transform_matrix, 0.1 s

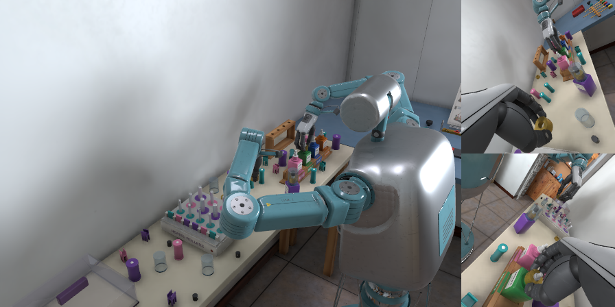R 476 -236 921, 0 -1 -100, 16 99 -1, 19, tips 15 30 123, 24 64 125, 6 63 125. L 461 154 992, 0 -1 -100, -61 80 0, 19, tips 16 -29 124, 23 -63 125, 6 -63 125. Base. Camera -221 1149 1784, 53 -68 -50, -79 -61 -2
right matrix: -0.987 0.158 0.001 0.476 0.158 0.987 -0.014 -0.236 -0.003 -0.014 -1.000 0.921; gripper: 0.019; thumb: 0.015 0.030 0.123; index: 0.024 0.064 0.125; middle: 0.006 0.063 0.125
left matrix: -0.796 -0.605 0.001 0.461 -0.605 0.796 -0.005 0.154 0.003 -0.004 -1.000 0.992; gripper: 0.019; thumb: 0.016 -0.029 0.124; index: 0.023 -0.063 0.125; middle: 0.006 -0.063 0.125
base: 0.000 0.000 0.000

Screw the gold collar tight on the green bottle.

right matrix: -0.852 0.524 -0.003 0.476 0.524 0.852 -0.005 -0.235 0.000 -0.006 -1.000 0.921; gripper: 0.004; thumb: 0.017 0.052 0.115; index: 0.022 0.052 0.121; middle: 0.005 0.051 0.119
left matrix: -0.796 -0.605 0.001 0.461 -0.605 0.796 -0.004 0.154 0.002 -0.004 -1.000 0.992; gripper: 0.004; thumb: 0.017 -0.050 0.117; index: 0.021 -0.051 0.122; middle: 0.006 -0.053 0.121
